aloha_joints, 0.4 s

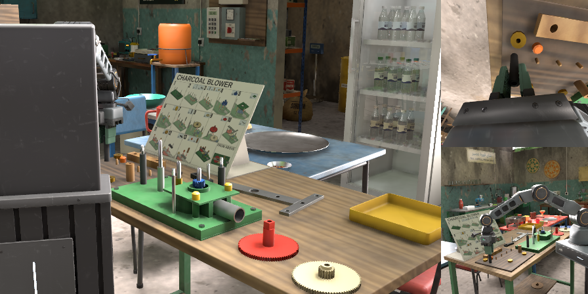R joints 14 53 66 0 62 26, 624 -138 82, -1 0 -100, -64 -77 0, 18. Torso joints 474. Base. Camera -1087 -109 474, 95 -22 -24, -22 -97 1
[0.241, 0.919, 1.151, 0.001, 1.083, 0.453, 0.20, 0.474, 0.000, 0.000, 0.000]

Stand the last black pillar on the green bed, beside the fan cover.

[0.242, 0.912, 1.147, 0.001, 1.093, 0.453, 0.12, 0.474, 0.000, 0.000, 0.000]
